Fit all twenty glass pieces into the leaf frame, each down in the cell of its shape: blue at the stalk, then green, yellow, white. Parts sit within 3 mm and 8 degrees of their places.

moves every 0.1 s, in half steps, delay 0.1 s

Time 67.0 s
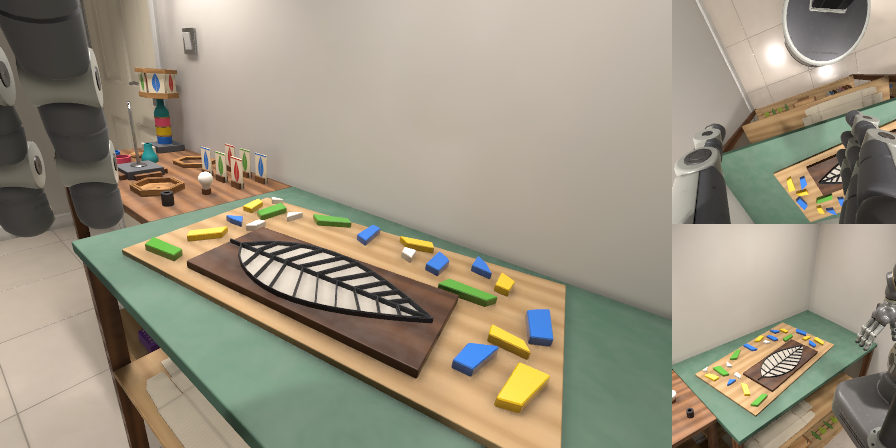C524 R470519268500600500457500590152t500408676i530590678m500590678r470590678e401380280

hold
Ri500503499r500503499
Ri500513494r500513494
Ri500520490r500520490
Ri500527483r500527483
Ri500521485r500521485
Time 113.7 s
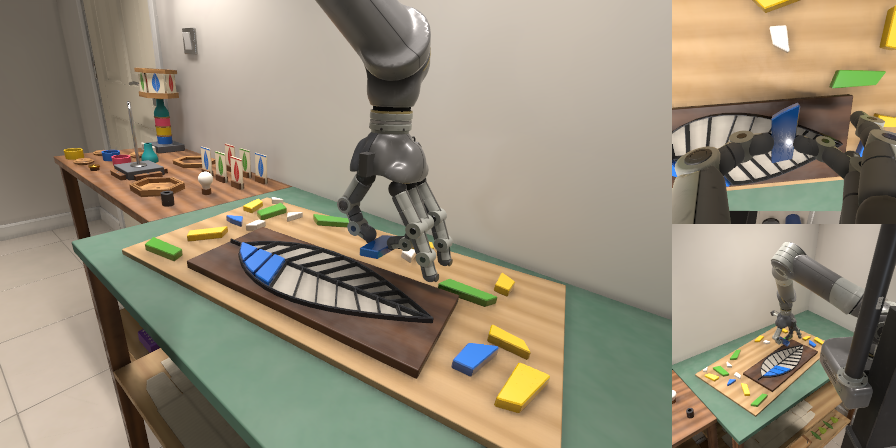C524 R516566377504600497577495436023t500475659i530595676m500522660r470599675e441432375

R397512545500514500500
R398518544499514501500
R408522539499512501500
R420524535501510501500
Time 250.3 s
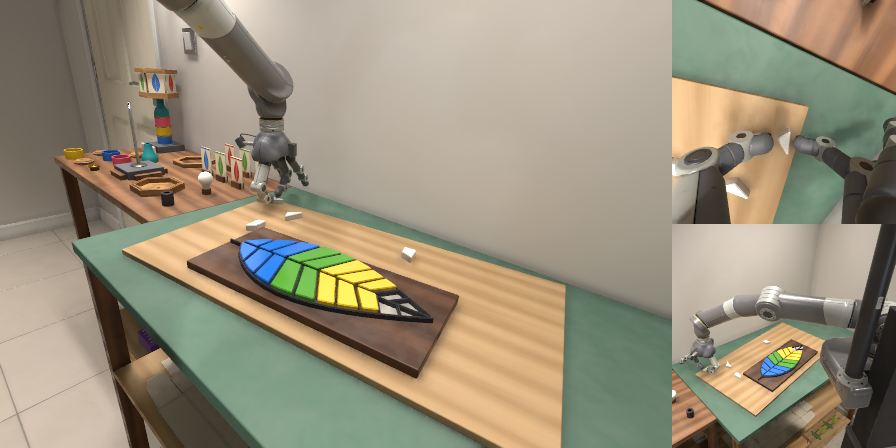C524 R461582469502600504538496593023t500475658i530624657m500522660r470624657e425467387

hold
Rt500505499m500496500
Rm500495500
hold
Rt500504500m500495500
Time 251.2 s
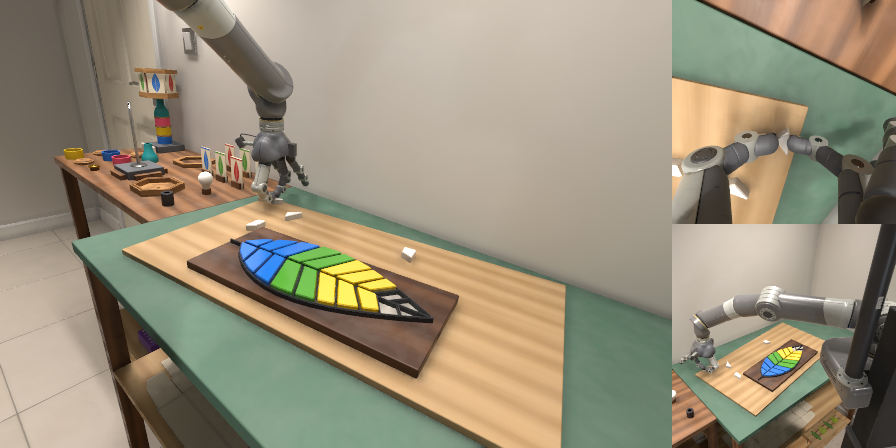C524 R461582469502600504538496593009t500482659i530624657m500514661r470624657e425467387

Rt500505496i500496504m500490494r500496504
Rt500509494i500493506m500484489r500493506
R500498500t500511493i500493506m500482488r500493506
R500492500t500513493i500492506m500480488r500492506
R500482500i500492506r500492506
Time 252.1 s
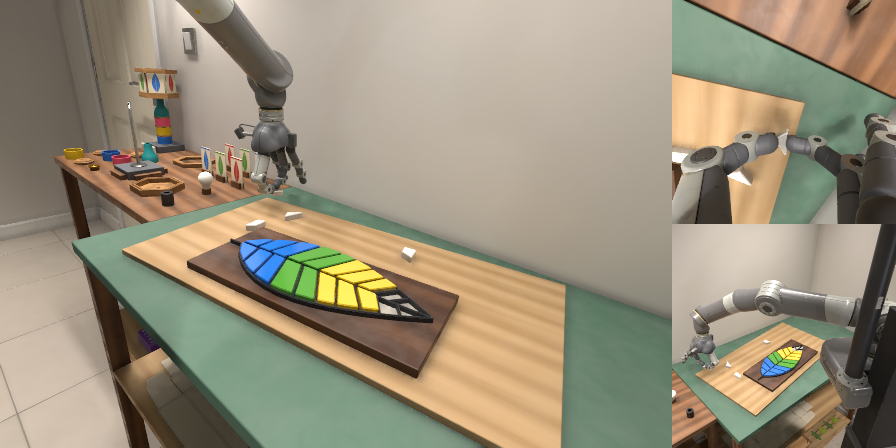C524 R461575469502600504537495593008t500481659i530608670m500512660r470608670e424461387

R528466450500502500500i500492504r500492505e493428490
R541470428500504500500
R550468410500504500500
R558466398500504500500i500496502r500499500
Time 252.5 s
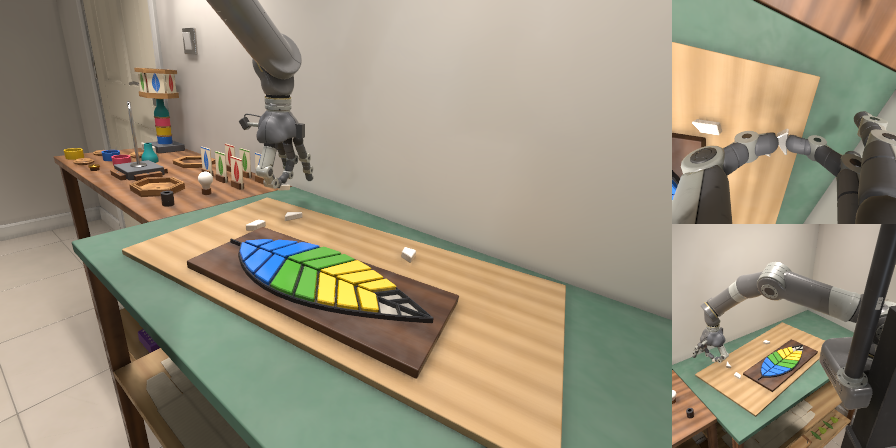C524 R468568456502600505539495592008t500481659i530599675m500512660r470600675e423445385

R558478392497504500500
R558494392497504500500
R558502395499506501500r500497501e539458471
R559500394499506501500
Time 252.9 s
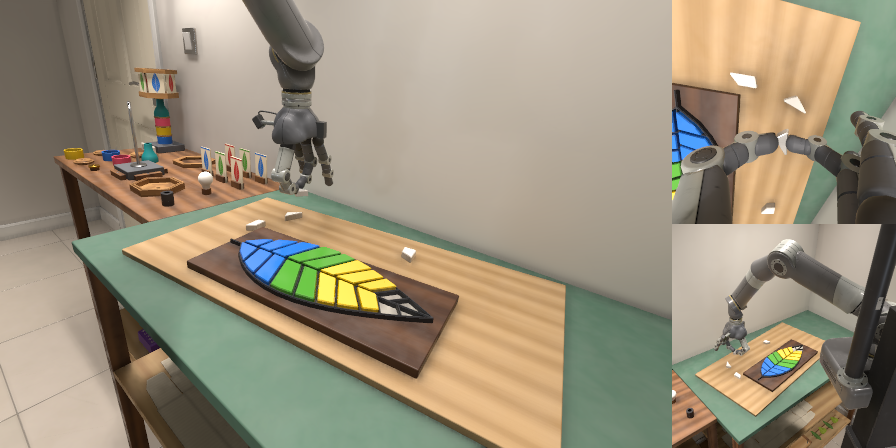C524 R481564433502600505542494591008t500481659i530595676m500512660r470599675e430428378

R559500394497504500500
R558500395499504499500
R558500395500504500500
R559500394499504501500
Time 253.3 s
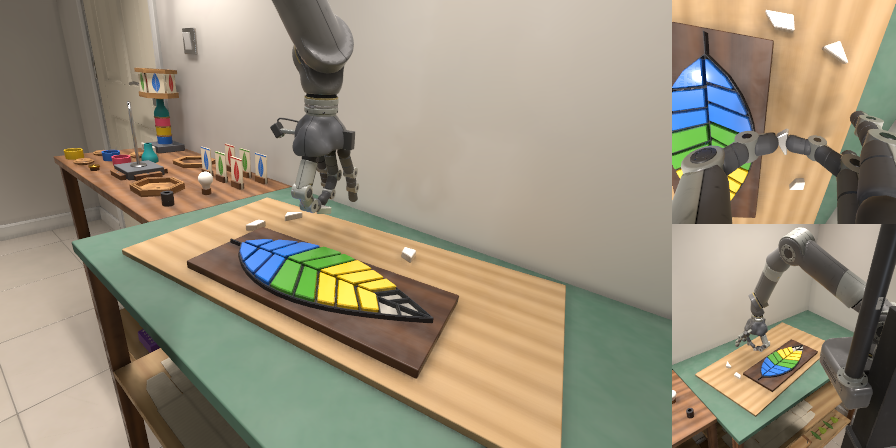C524 R496564406502600505545494589008t500481659i530595676m500512660r470596676e444418367

R561500392499506501500e553482459
R558500395499506501500
R558502395499504499500
R559506394499504499500
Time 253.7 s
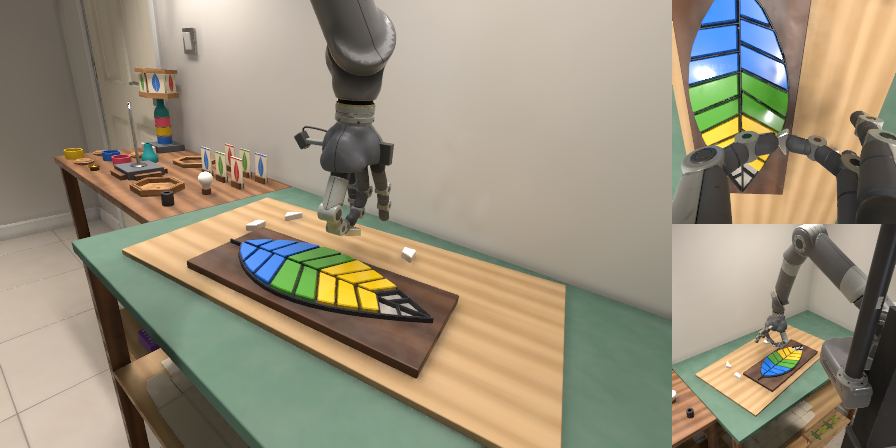C524 R509565382503600504549495587008t500481659i530595676m500512660r470596676e457414356

R558514392500506500500
R557522397500506500500
R551528405
R545528421500504500500e548522461
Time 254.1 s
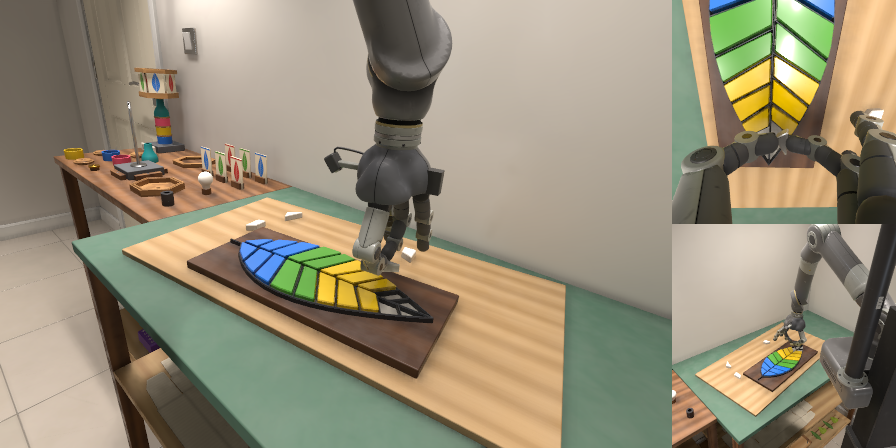C524 R520568362503600504551495586008t500481659i530595676m500512660r470596676e467414347

R532524445
R518518467
R507510484
hold
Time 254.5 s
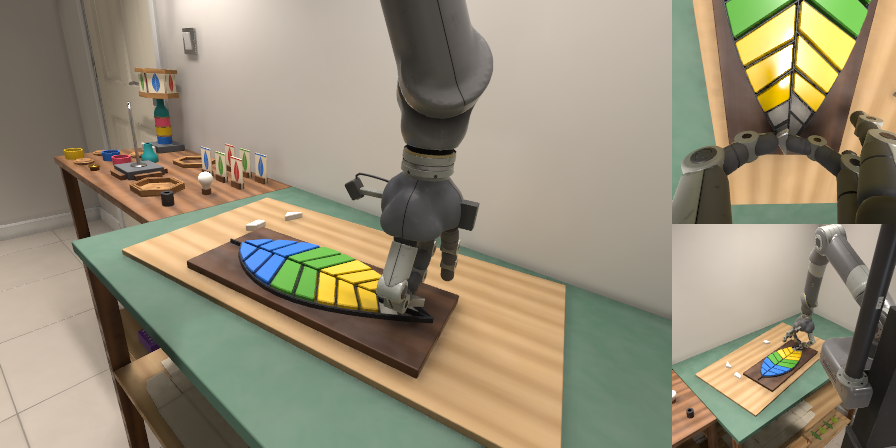C524 R526573351502600504553495585008t500481659i530595676m500512660r470596676e476418340

hold
Ri500499500m500482490r500498501
hold
hold
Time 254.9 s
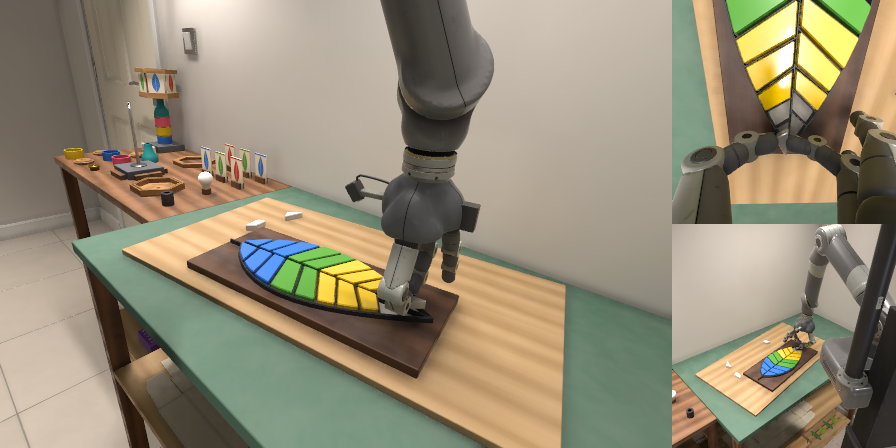C524 R526573351503600504553495585008t500481659i530594677m500513660r470595676e476419339

Ri500512494r500512494
Rr500512494
Ri500511494r500511494
Ri500511493r500511493
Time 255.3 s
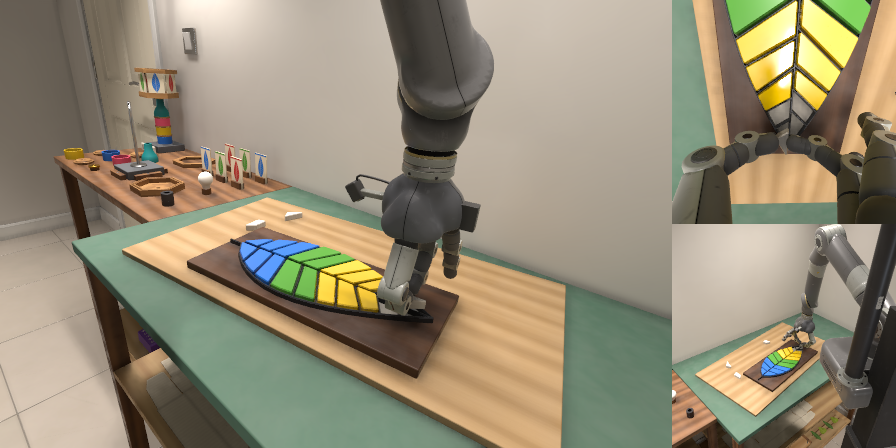C524 R526573351503600504553495585008t500482659i530605671m500513661r470606671e476419340

Ri500511493r500511493
Ri500511492r500511492
Ri500510492m500481488r500509493
Ri500510492r500507494
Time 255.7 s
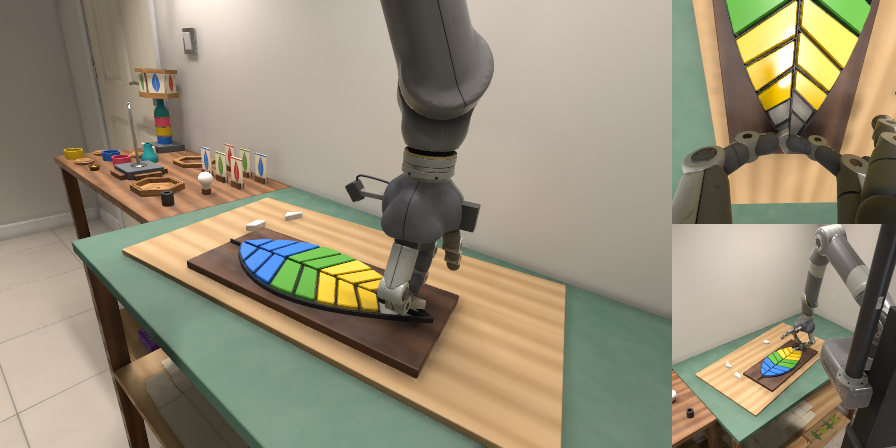C524 R526573351503600504553495585008t500482659i530618662m500513661r470619662e476419340

hold
hold
R500504500
R500510500499500501500
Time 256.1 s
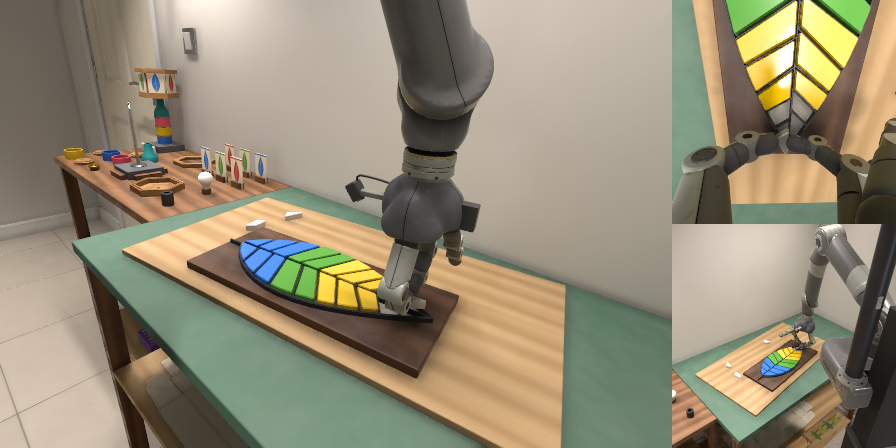C524 R526574351503600504553495585008t500482659i530626656m500513661r470623658e476419340

R499514501
R499516501499500501500
R500514500
R501512499
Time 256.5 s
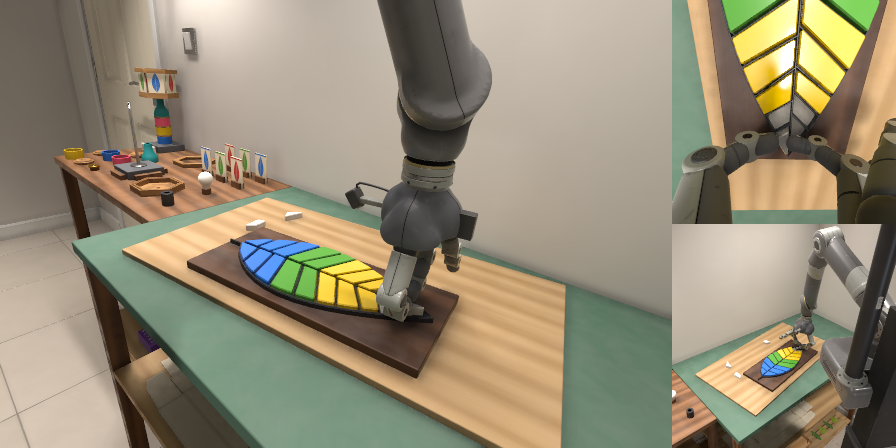C524 R526577351502600503553496585008t500482659i530625656m500513661r470623658e477422341

R500510500
R500506500
R500502500
hold
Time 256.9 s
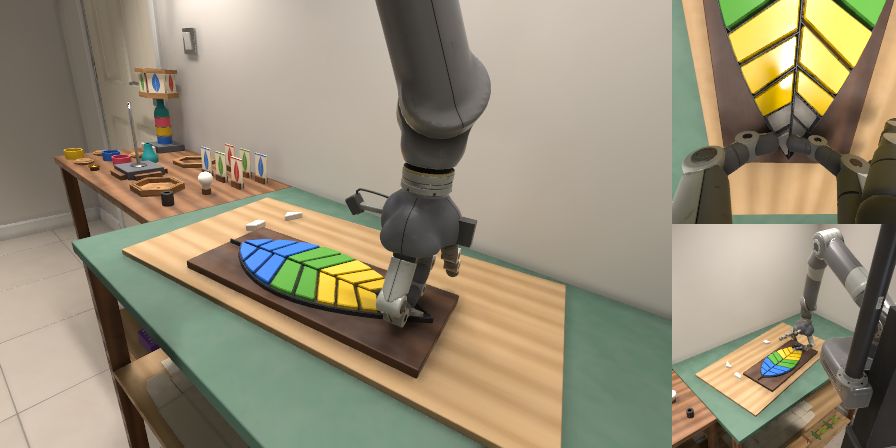C524 R526578351502600503553496585008t500482659i530625656m500513661r470623658e478423341

hold
Rt500507496i500501499m500490495r500502499
Rt500500501i500501500m500499500r500501500
Rt500498500m500501500r500499501
Rt500497500m500503500
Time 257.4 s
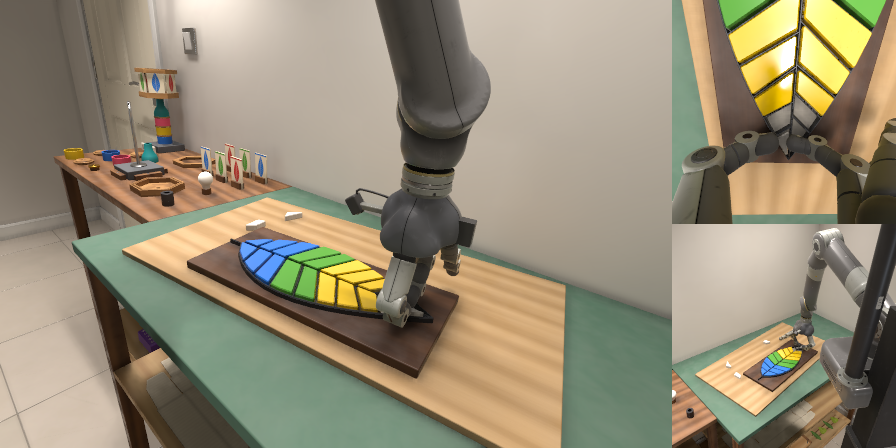C524 R526578351502600503553496585009t500481659i530626656m500513661r470624658e478423341

Rt500495500m500505500
Rt500491499i500499501m500510499r500500499
Rt500494499m500509499r500501499
hold
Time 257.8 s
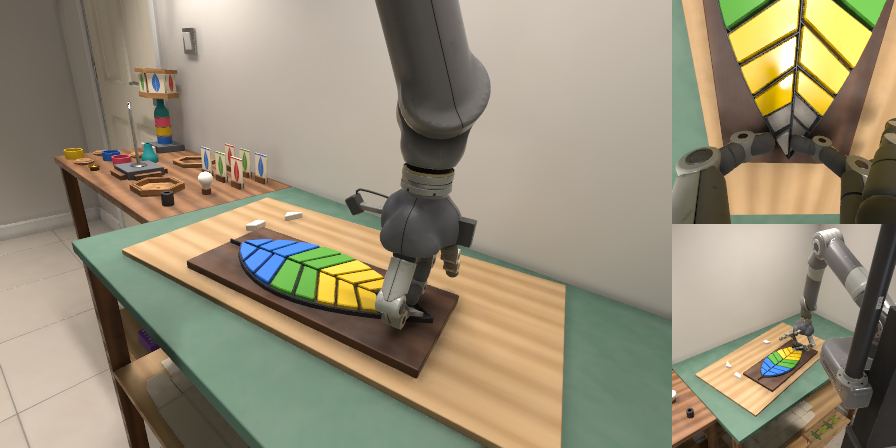C524 R526578351502600503553496585022t500475659i530626656m500520661r470623659e478423341

hold
hold
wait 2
R500496500
R500488500
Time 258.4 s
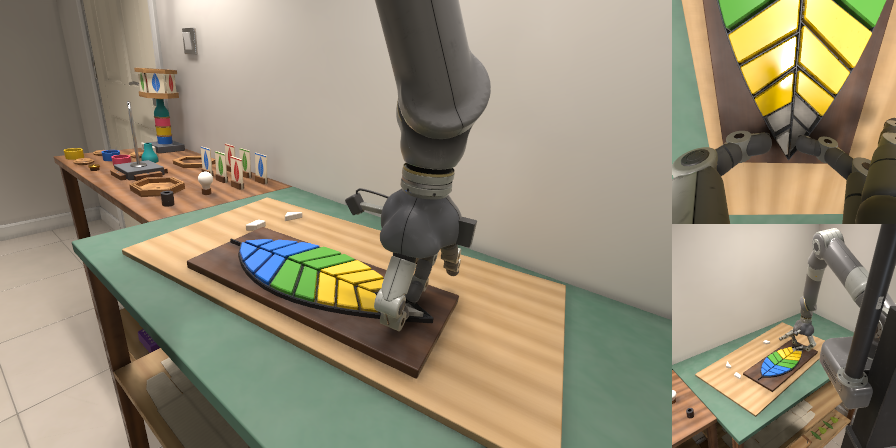C524 R526578351502600503553496585028t500473658i530625657m500524660r470624657e478423341

R502478507500502500500
R505470518500504500500
R510468539499510499500
R514468566500518500500
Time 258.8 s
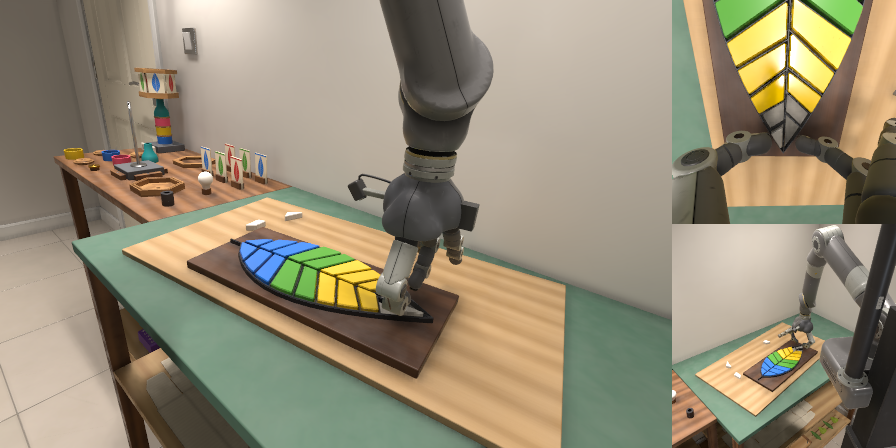C524 R527573354502600503555496583028t500473658i530625657m500524660r470624657e475420342

R521476589500524500500
R525490604500528500500
R527504614500530500500e467560570
R527510617499530499500
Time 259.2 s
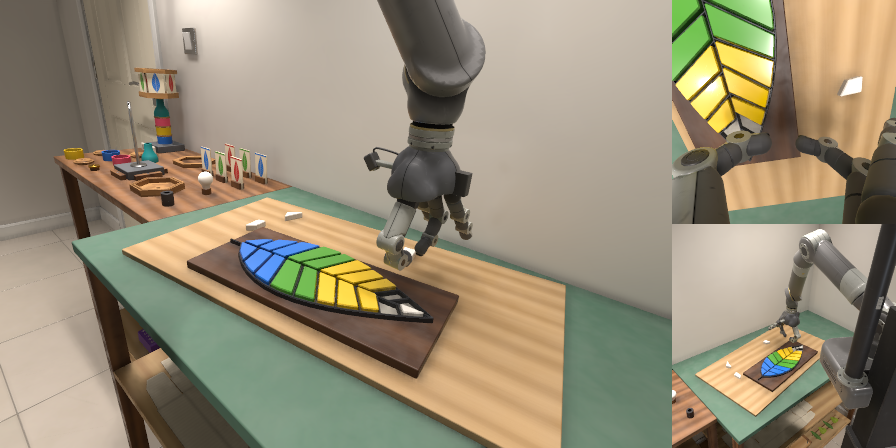C524 R532569375502600503570496571028t500473658i530625657m500524660r470624657e468424353

R526512610500528497500
R522514596501526499500
R517514572501520499500
R513510548501512499500
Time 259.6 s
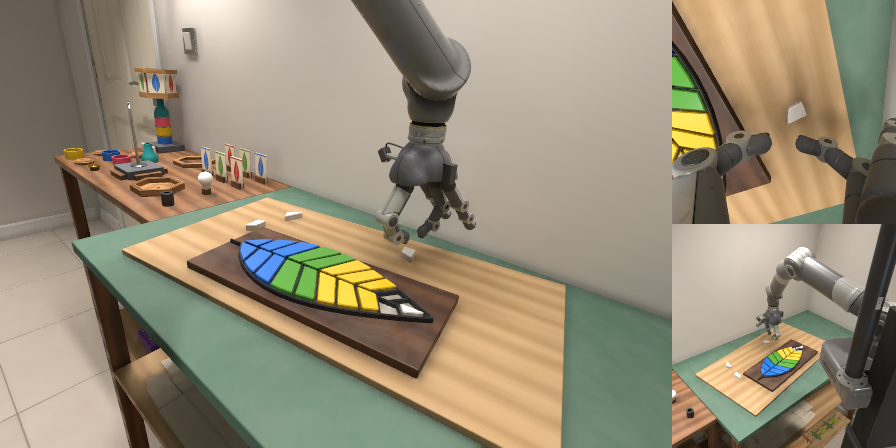C524 R538572399503600501585497553028t500473658i530625657m500524660r470624657e463444367

R508506524503506497500
hold
R500500500
hold
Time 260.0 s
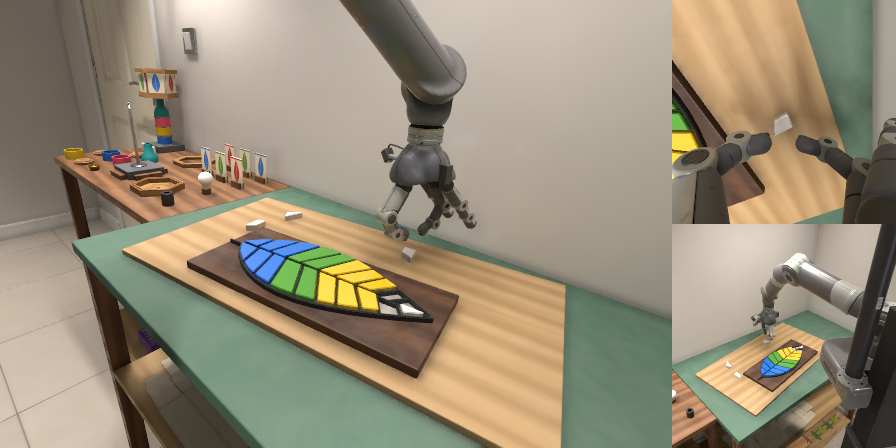C524 R539573402504600502586496551028t500473658i530625657m500524660r470624657e463446367

hold
hold
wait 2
R501506499
R503514500
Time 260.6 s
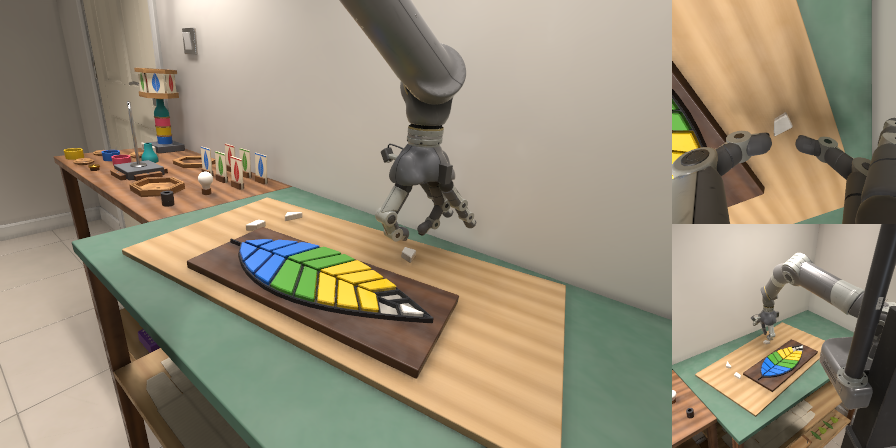C524 R539573402504600502586495551028t500473658i530625657m500524660r470624657e463446367

R501520501501500501500
R501524501
R501526499
R501526499500500500500
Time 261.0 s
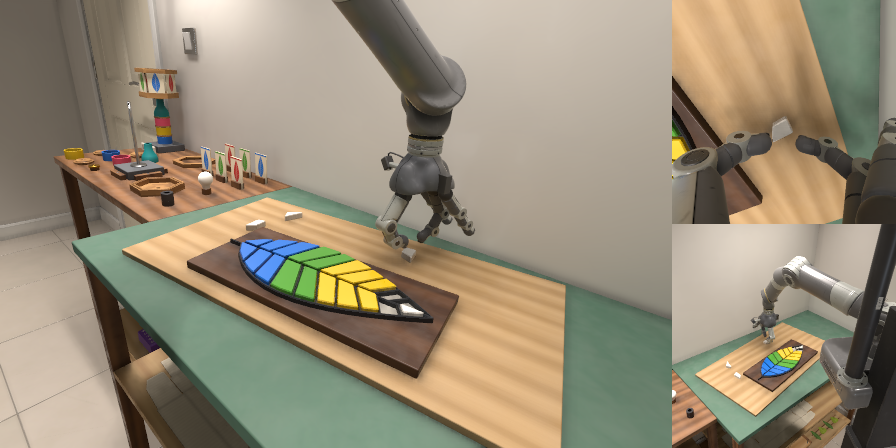C524 R539578403504600502586496551028t500473658i530625657m500524660r470624657e465450367

R500522500
R500514500
R500506500
hold
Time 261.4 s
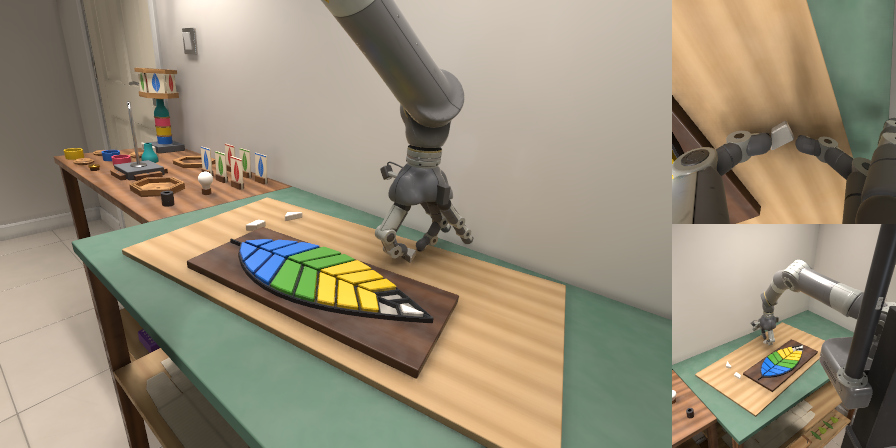C524 R539582403504600502586496551028t500473658i530625657m500524660r470624657e466454367

hold
Rt500506500m500495500
hold
Rt500506500m500495500
Rt500499499m500499499
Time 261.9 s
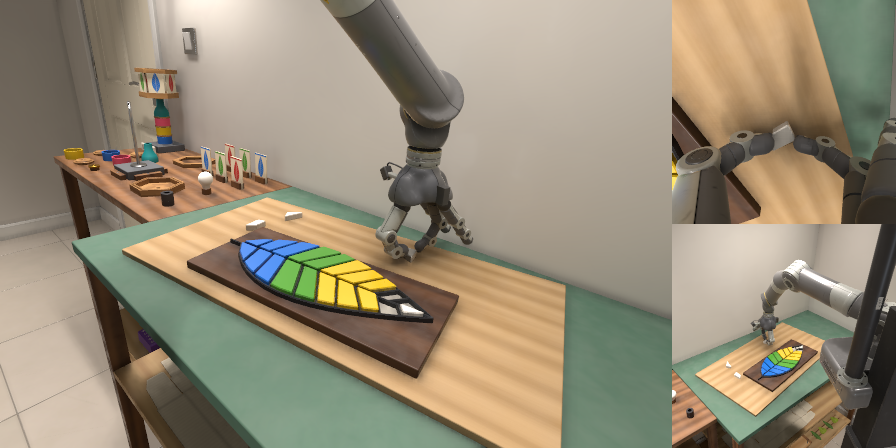C524 R539582403504600502586496551022t500477659i530625657m500522661r470624657e466454367

Rt500503497i500498502m500491495r500497502
Rt500507495i500494505m500484491r500494505
Rt500512494i500491508m500481490r500492506
R500492500i500492507r500492506
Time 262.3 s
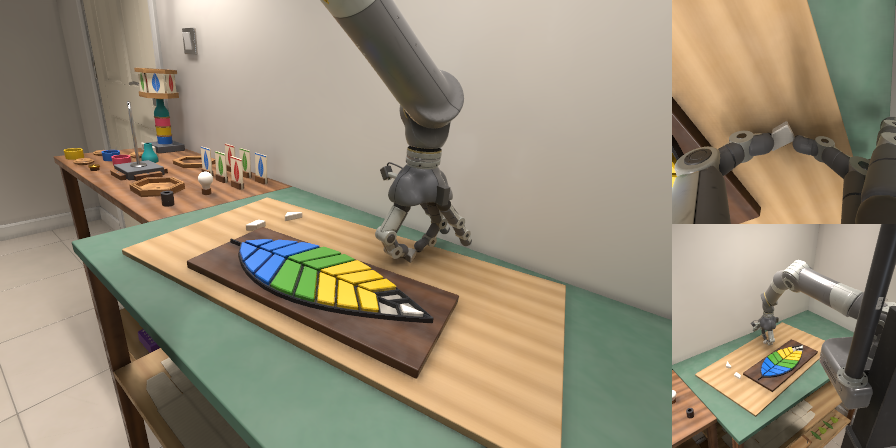C524 R539582403504600502586496551022t500476658i530619662m500521660r470619662e466454367

R500482500t500513493i500492506m500480490r500492506
R500470500i500492506m500481490r500492505
R499462499500502500500r500492505
R498460493500508500500i500498501r500492505
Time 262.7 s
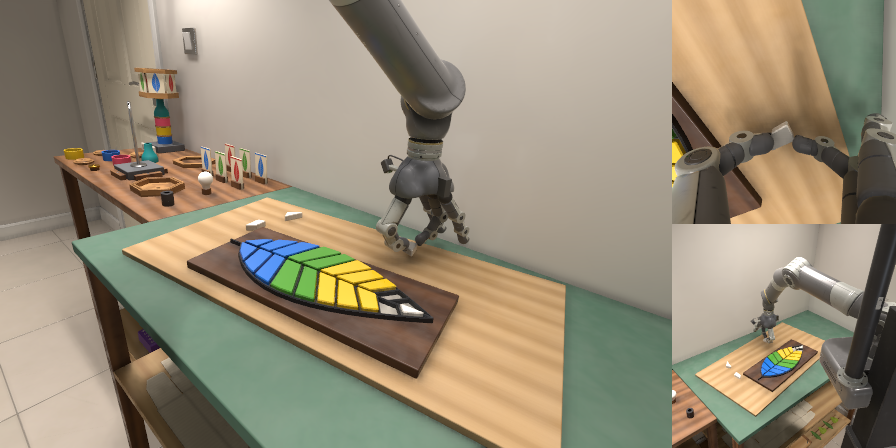C524 R539578403504600503586495551022t500475659i530609670m500520660r470610668e465451367

R495460487500518500500r500492505
R491466478499534501500r500492505
R486474468499552501500i500497502r500491504e471474514
R483482457500564500500i500495503
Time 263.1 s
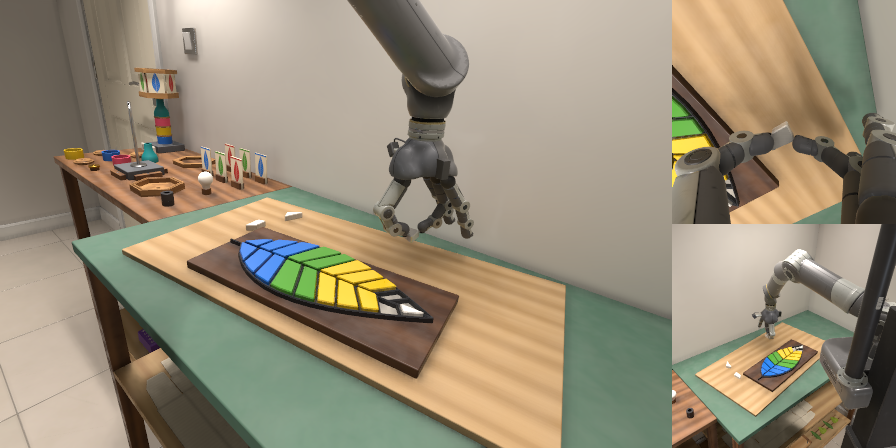C524 R537569398504600501596496526022t500475659i530607671m500520660r470599674e460441368

R482488452500572500500
R482492450500576500500
R480498451499576501500
R480500451499574501500
